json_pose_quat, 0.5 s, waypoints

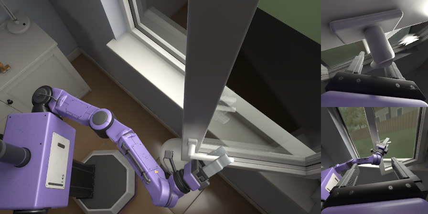R 477 -361 1466, 34 94 -7, 94 -34 -6, 94. L 717 -37 1424, 83 45 33, -8 -49 87, 58. Camera 586 -151 2116, -6 36 -93, 100 -2 -7
{"right": {"position": [0.477, -0.361, 1.466], "rotation": [0.409, -0.612, -0.401, -0.546], "gripper": 0.094}, "left": {"position": [0.717, -0.037, 1.424], "rotation": [0.270, 0.391, 0.426, 0.770], "gripper": 0.058}}

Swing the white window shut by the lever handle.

{"right": {"position": [0.477, -0.360, 1.466]}, "left": {"position": [0.717, -0.036, 1.424], "rotation": [0.274, 0.393, 0.423, 0.769], "gripper": 0.000}}
